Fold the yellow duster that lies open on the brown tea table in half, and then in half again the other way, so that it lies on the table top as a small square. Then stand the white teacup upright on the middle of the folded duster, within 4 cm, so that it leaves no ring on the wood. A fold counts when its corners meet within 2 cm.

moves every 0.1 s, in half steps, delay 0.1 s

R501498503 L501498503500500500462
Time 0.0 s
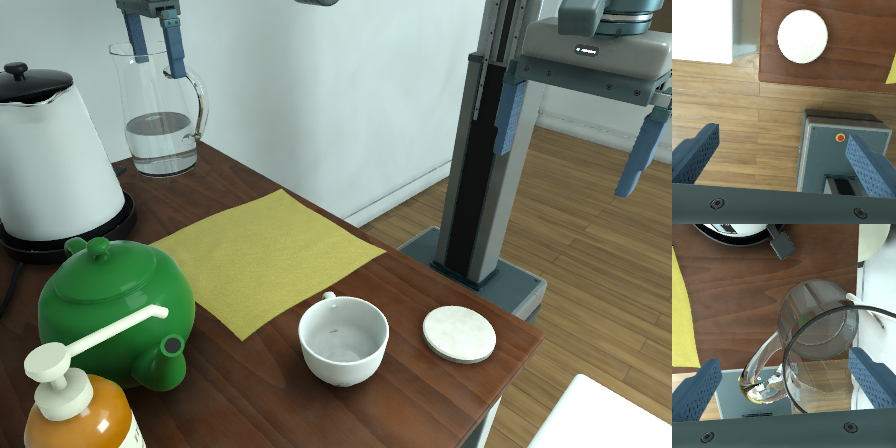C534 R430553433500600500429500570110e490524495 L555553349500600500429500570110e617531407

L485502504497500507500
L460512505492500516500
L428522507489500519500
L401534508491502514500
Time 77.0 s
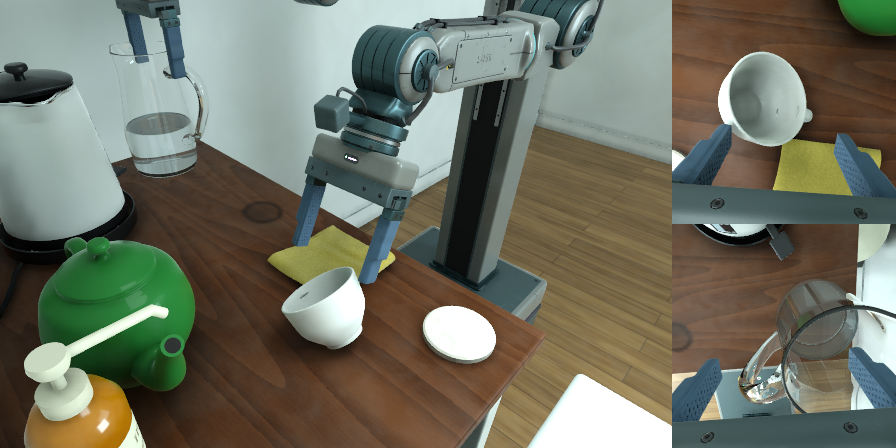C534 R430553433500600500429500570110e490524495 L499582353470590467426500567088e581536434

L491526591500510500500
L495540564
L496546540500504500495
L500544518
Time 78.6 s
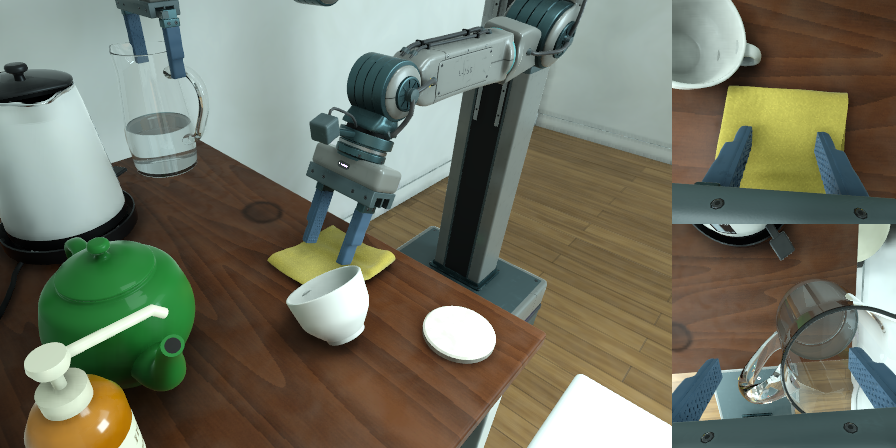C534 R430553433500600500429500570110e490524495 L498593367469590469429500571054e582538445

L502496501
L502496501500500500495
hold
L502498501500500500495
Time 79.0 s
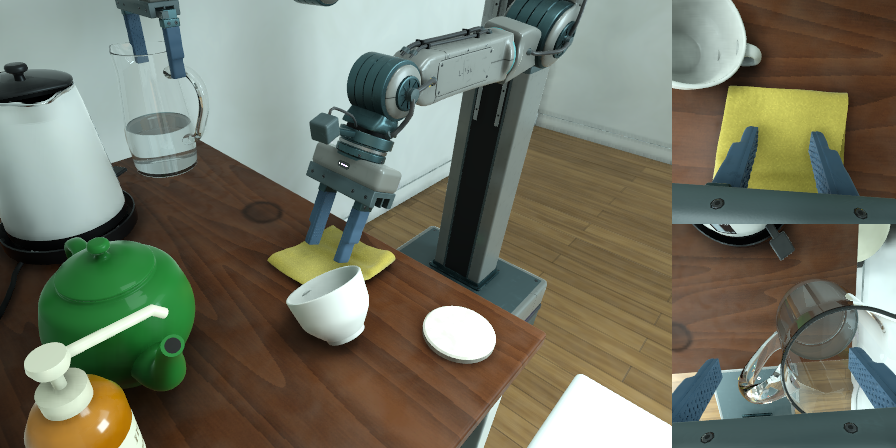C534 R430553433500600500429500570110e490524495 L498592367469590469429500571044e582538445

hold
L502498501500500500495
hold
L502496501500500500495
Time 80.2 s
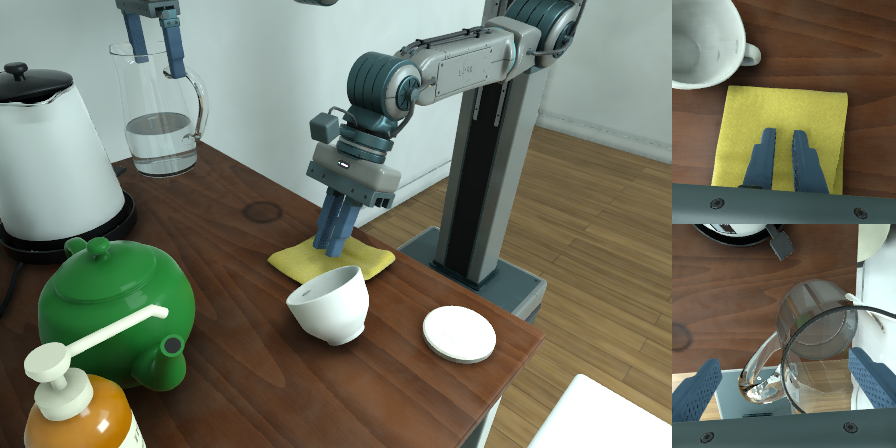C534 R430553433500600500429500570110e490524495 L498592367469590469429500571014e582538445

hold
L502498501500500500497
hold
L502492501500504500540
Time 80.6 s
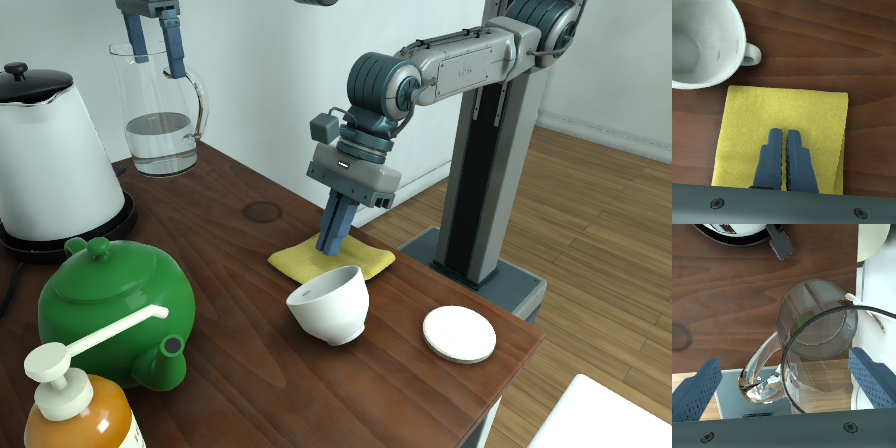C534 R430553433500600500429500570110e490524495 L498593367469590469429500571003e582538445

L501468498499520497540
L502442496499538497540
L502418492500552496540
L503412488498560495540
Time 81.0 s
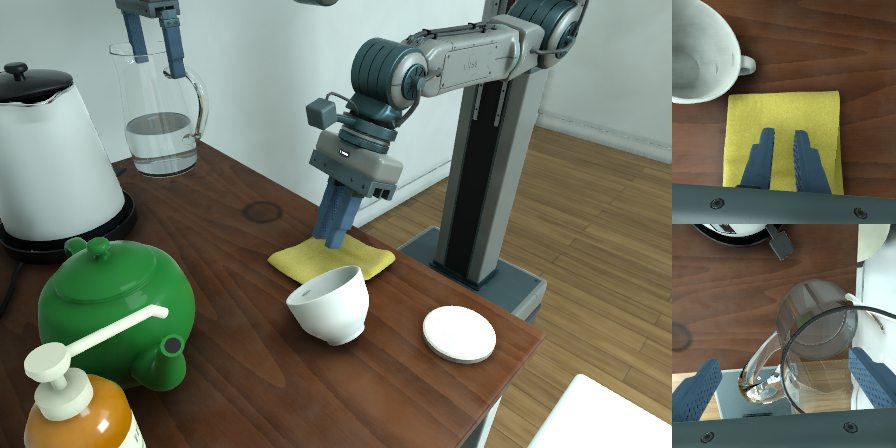C534 R430553433500600500429500570110e490524495 L498585366465590475443501582038e583538443

L506414478498564495540
L505428471498564495540
L509446462499564493533
L509464458499564493500
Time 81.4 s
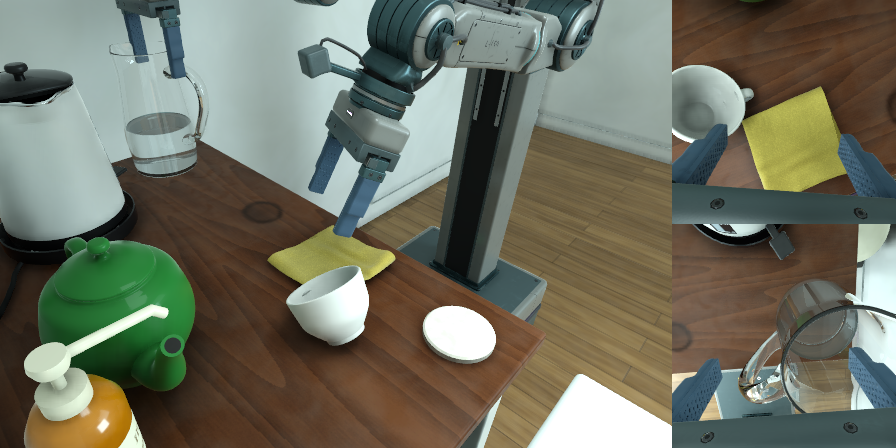C534 R430553433500600500429500570110e490524495 L498572362462592488478504598110e583536431

L511478454501566494500
L511488450501566494500
L514498444498564495500
L514504438498564495500
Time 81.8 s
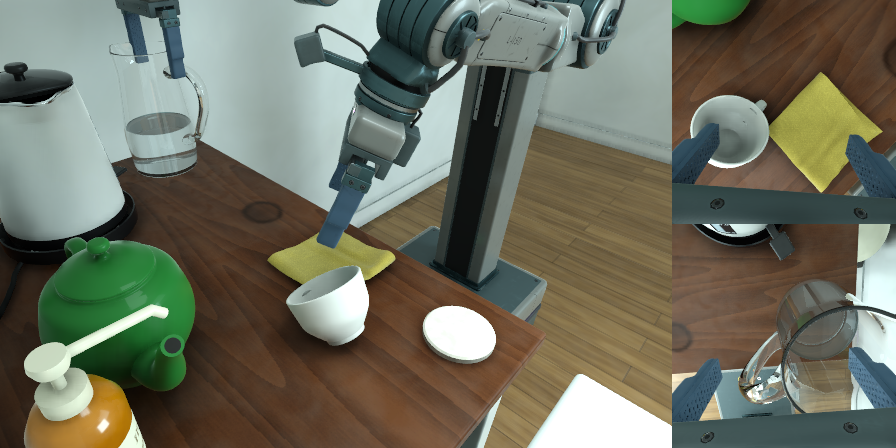C534 R430553433500600500429500570110e490524495 L500570353464593503518504598110e582530416

L516508434498564495500
L515506432499562493500
L514506438498556495500
L513504451498546495500
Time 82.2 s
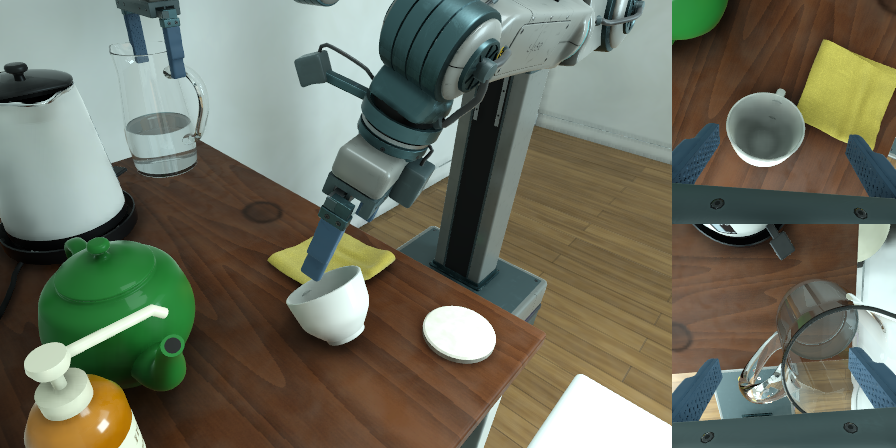C534 R430553433500600500429500570110e490524495 L502572341470594515553503585110e578520402

L510502469499530497500
hold
hold
hold
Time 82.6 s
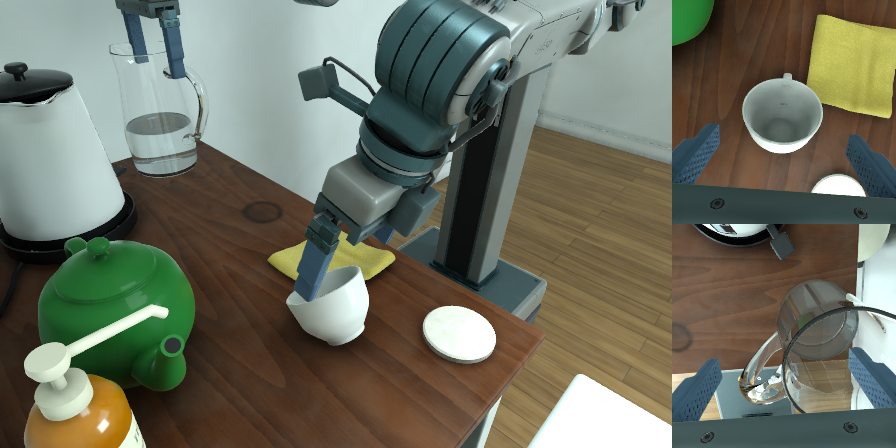C534 R430553433500600500429500570110e490525495 L503573337474595519564503577110e576515397

hold
L497514505
L492534507501500503500
L486556511
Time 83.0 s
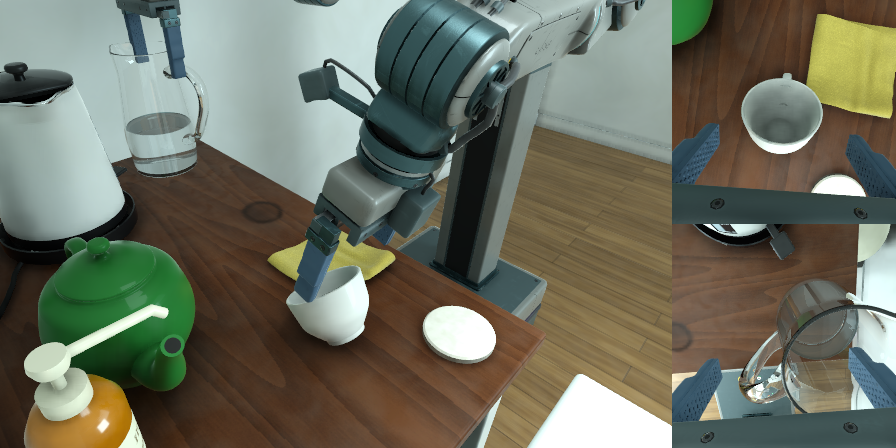C534 R430553433500600500429500570110e490524495 L503574337474595519564503577110e576515397

L482566514
L479570516
L481564517
L484554515
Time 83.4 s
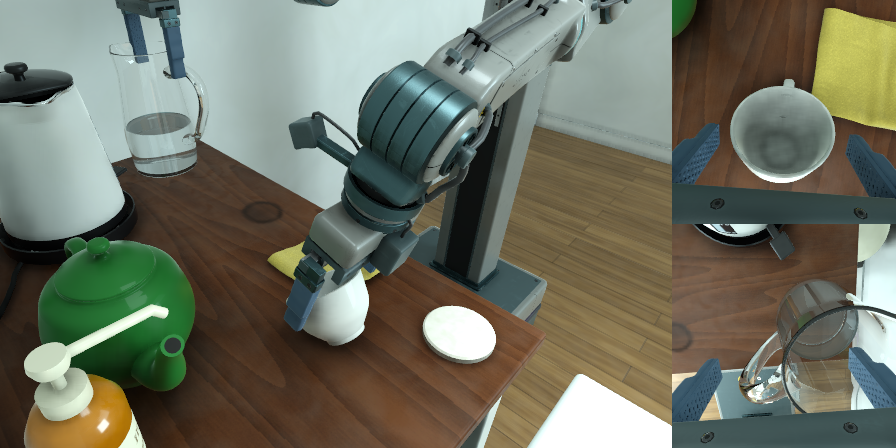C534 R430553433500600500429500570110e490524495 L500586339473594519564503577110e572513397

L490538511
L494520508
hold
L501498503
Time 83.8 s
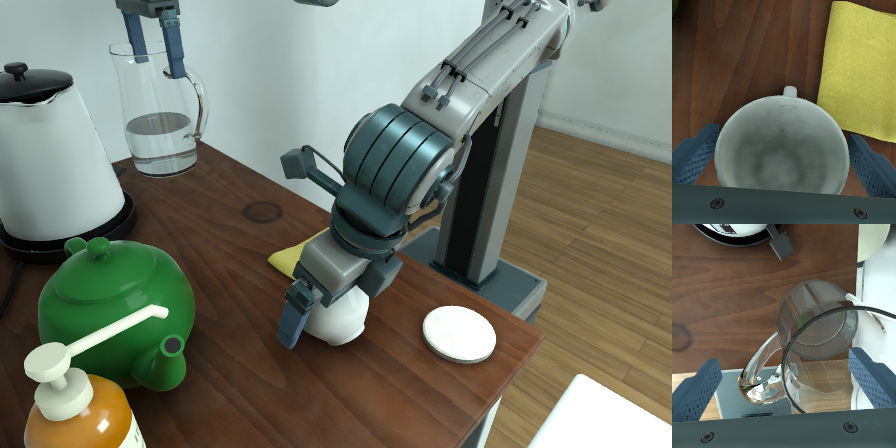C534 R430553433500600500429500570110e490525495 L498593340473594519564503577110e568510396

hold
hold
L503496504499500502494
hold
hold
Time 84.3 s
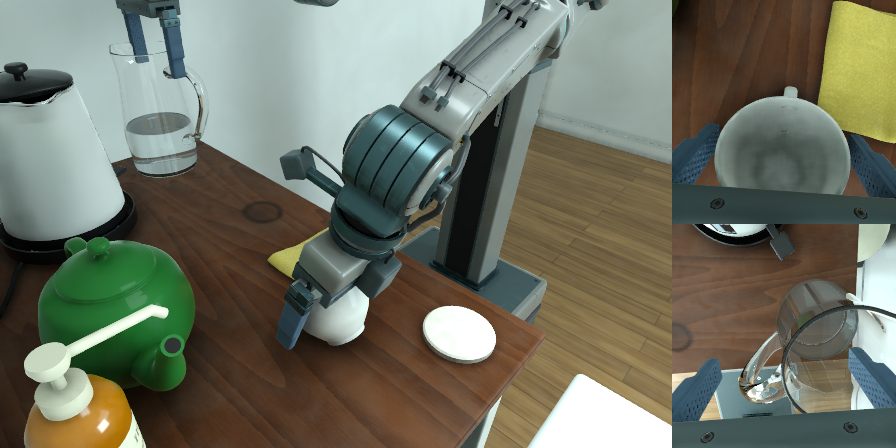C534 R430553433500600500429500570110e490525495 L497593340472594519564503577110e568510396

hold
hold
L501496503500500500494
hold
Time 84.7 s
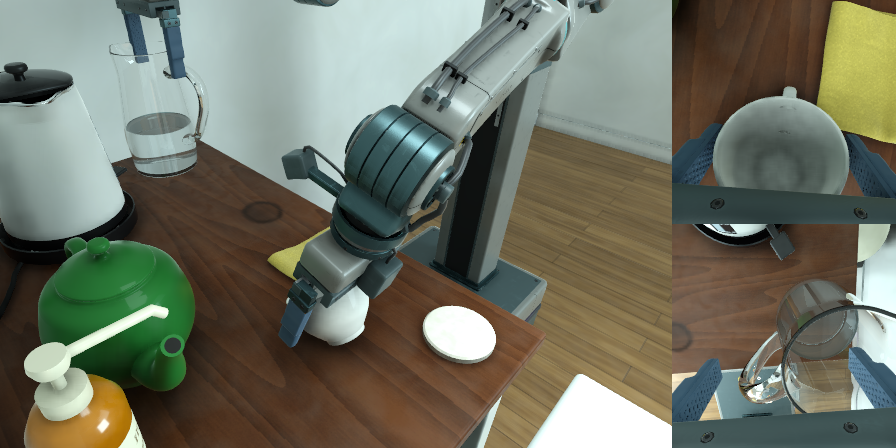C534 R430553433500600500429500570110e490525495 L498593341472594519564504577098e568510396

L501496503500500500494
L503496504
L503496504500500500494
hold
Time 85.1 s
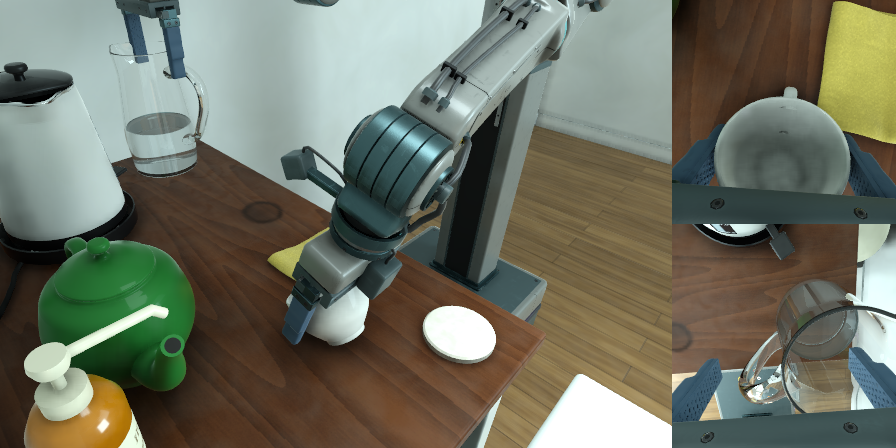C534 R430553433500600500429500570110e490524495 L497593340472594519564504577086e568510396

L504496502500500500494
hold
L504496502500500500494
hold
hold
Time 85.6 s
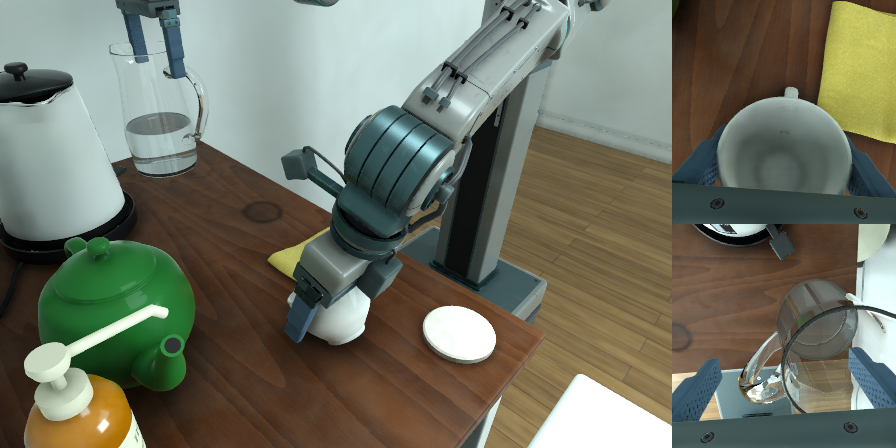C534 R430553433500600500429500570110e490524495 L498593340472594519564503577085e568510396

L501478503501500503500
L500458504505500504500
L498434513509500509500
L499422524512500512500
L499430544515500519500
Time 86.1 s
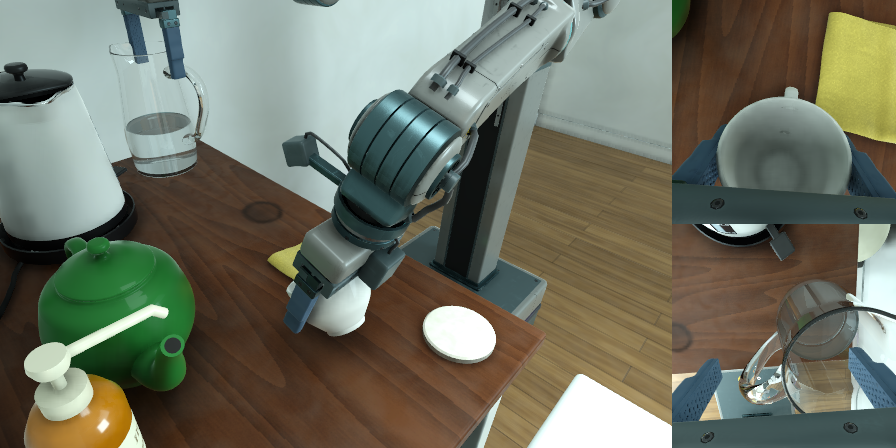C534 R430553433500600500429500570110e490525495 L497588341470593521563503577085e570512397

L496444558522500524500
L496464572526500528500
L494480577529500532500
L494490581530500534500
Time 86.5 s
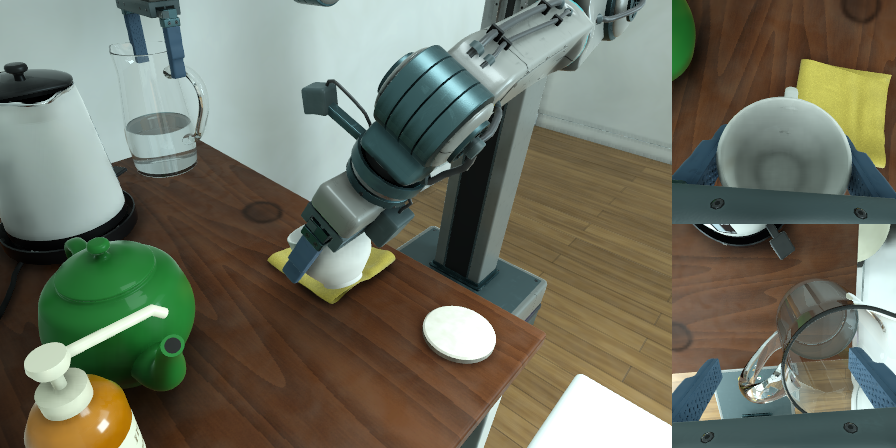C534 R430553433500600500429500570110e490524495 L497578351457584533563502578085e580522403

L494494581530500534500
L496496573529500532500
L497502565526500528500
L499518557517500519500
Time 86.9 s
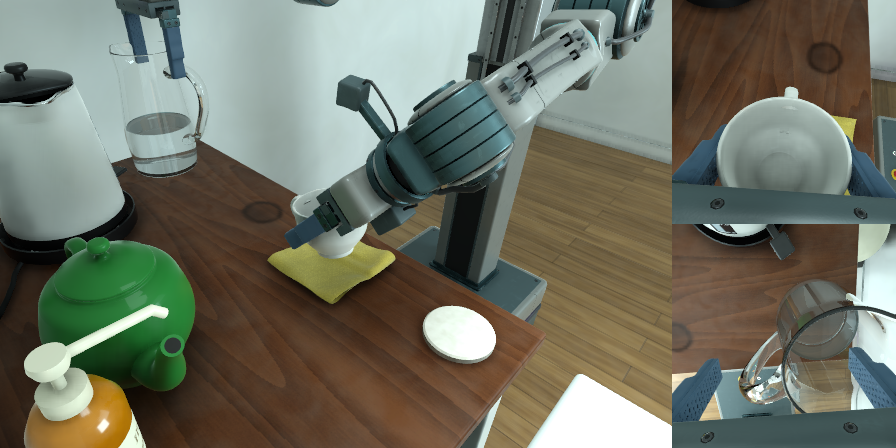C534 R430553433500600500429500570110e490524495 L496577364442567547563500578085e586527408

L500534551510500511500
L500542538
L500538522
L502526510
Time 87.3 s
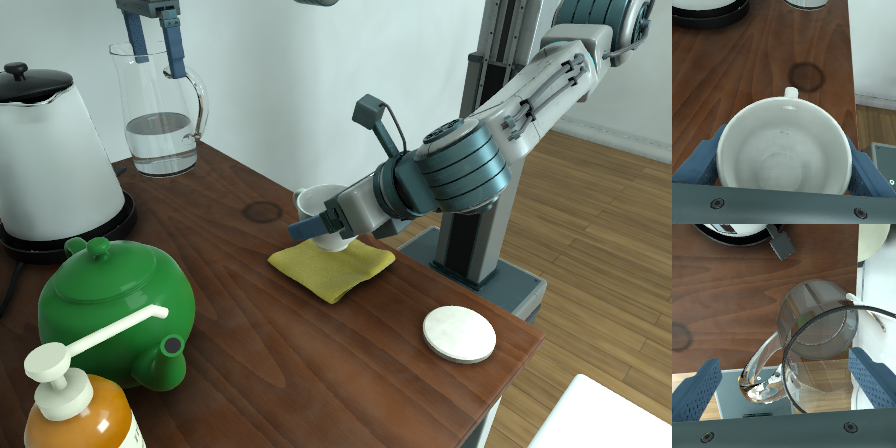C534 R430553433500600500429500570110e490524495 L495582372437559551563500578085e587530411

L503510504500500500500
L502500501
hold
hold
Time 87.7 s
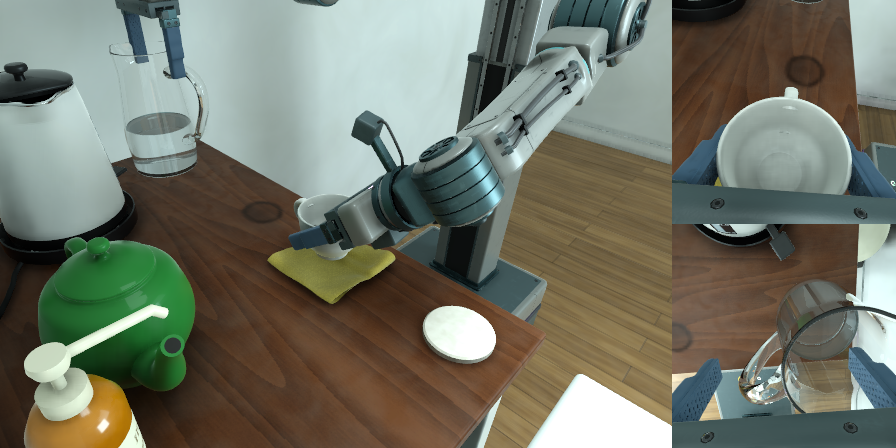C534 R430553433500600500429500570110e490524495 L495586373437559551563500578085e587529412

L502502501
L501508503
L501514503
L501514503
L502512501
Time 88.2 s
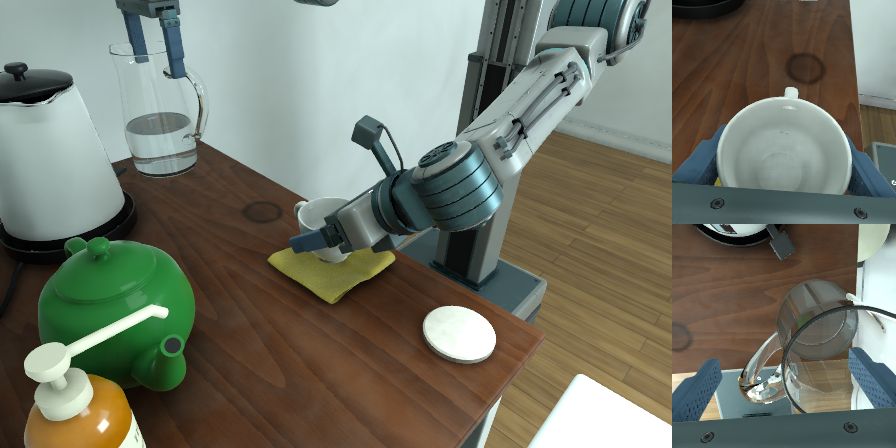C534 R430553433500600500429500570110e490524495 L495588373437559551563500578085e586529411

L502508501
hold
hold
hold
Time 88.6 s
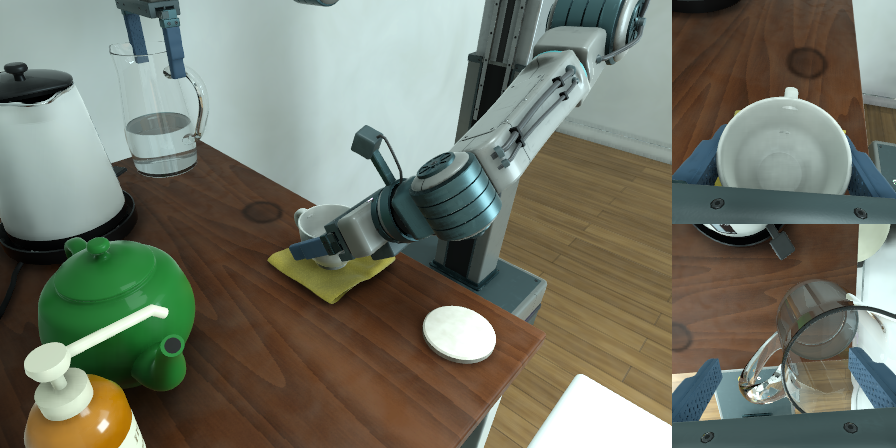C534 R430553433500600500429500570110e490524495 L495590372437559551563500578085e585529411

L501496503499500502525
hold
hold
L501496503500500500500
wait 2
L502496501
hold
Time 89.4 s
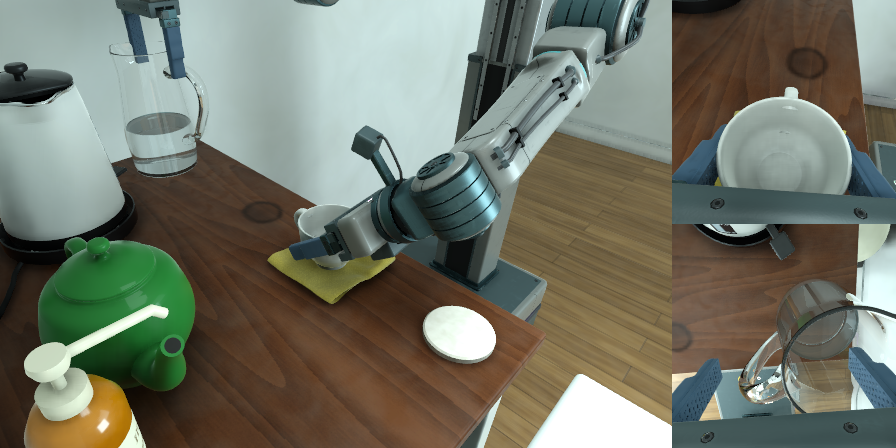C534 R430553433500600500429500570110e490524495 L495590373437559551563500578085e585529411

hold
hold
L502494501
L504478502
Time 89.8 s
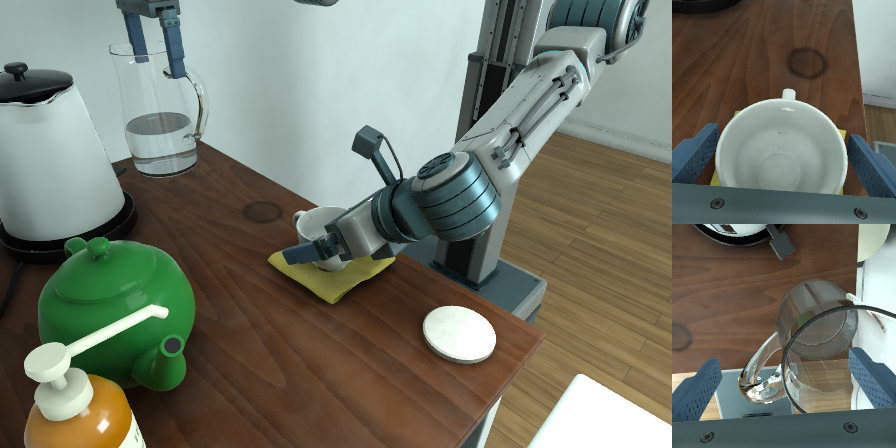C534 R430553433500600500429500570110e490524495 L495590372437559551563500578110e585529411

L507458499
L511434496
L516416490
L527404482
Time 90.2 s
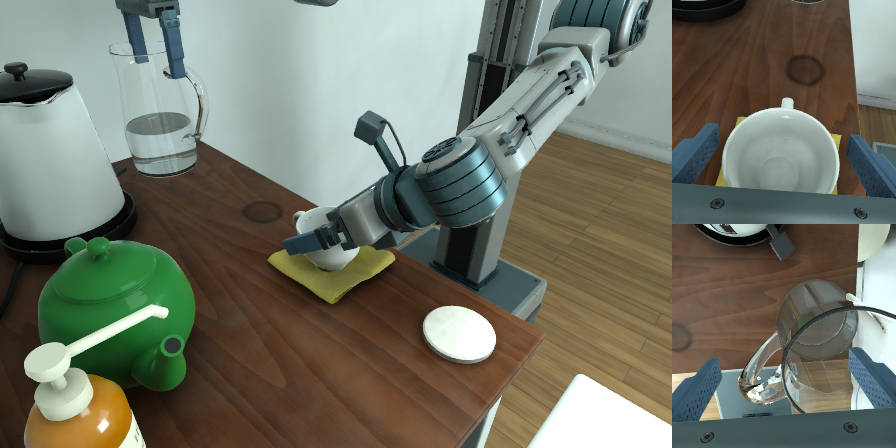C534 R430553433500600500429500570110e490524495 L496583372437559551563500578110e589530412

L537400474
L547406467
L551412464
L548424465
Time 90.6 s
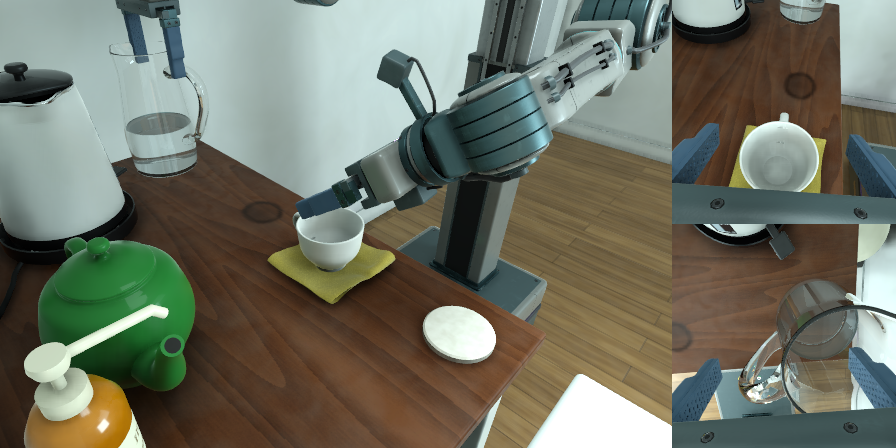C534 R430553433500600500429500570110e490524495 L503566367437559550563500578110e596530408

L539436470
L525458481
hold
hold
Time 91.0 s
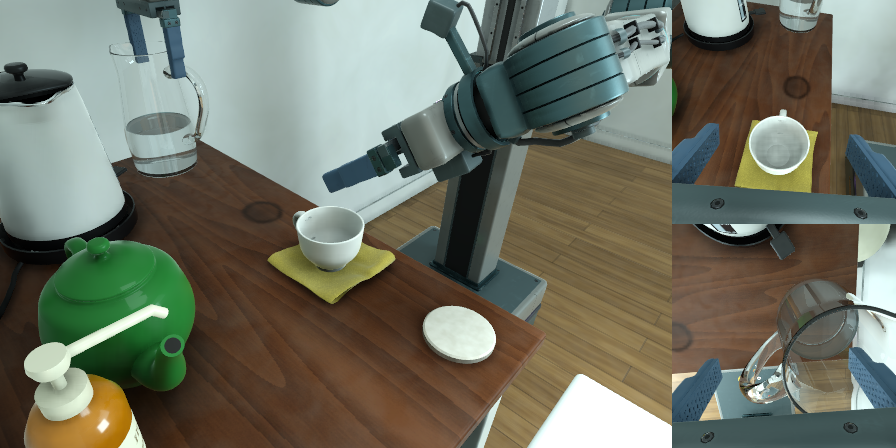C534 R430553433500600500429500570110e490524495 L509557362437559550563500578110e600529404

L501496503
hold
hold
hold
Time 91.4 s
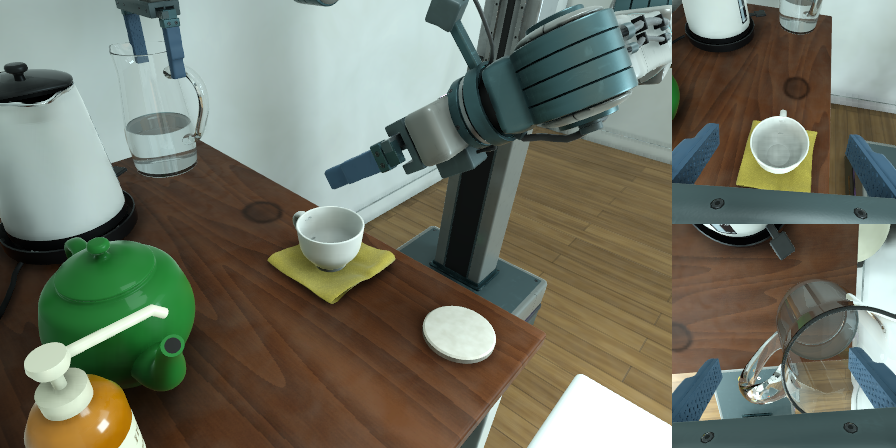C534 R430553433500600500429500570110e490524495 L509556361437559551563500578110e601529404

hold
L501498503
hold
hold
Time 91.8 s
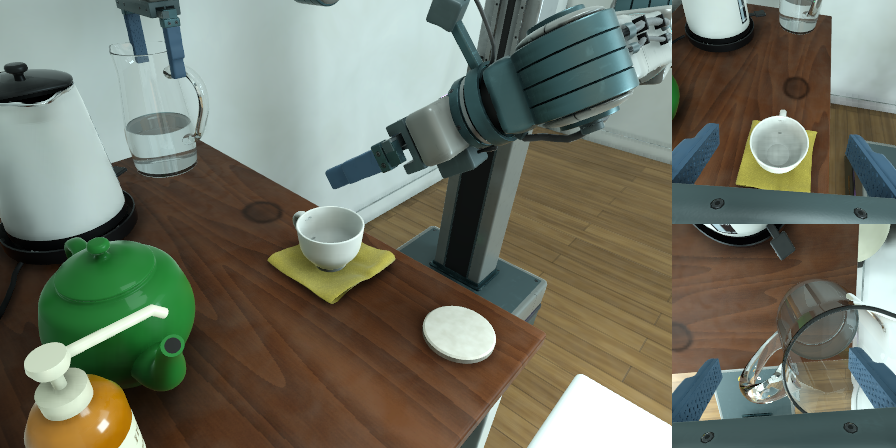C534 R430553433500600500429500570110e490524495 L509556361437559551563500578110e601529404

hold
hold
hold
hold
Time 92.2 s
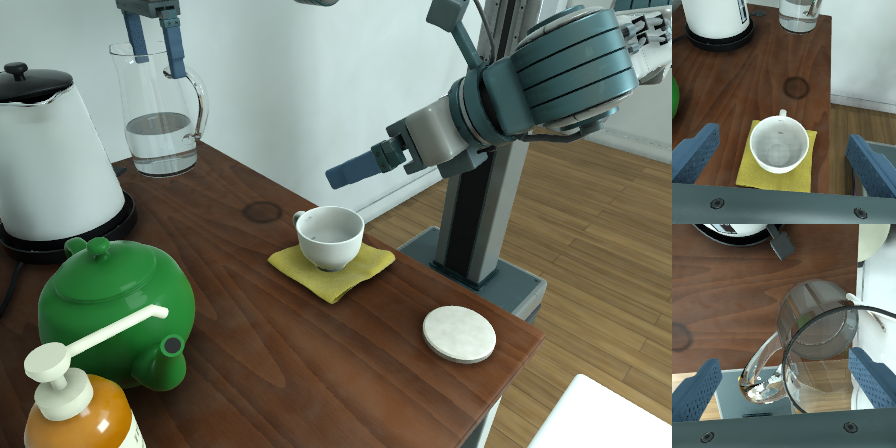C534 R430553433500600500429500570110e490524495 L509556361437559551563500578110e601529404

done
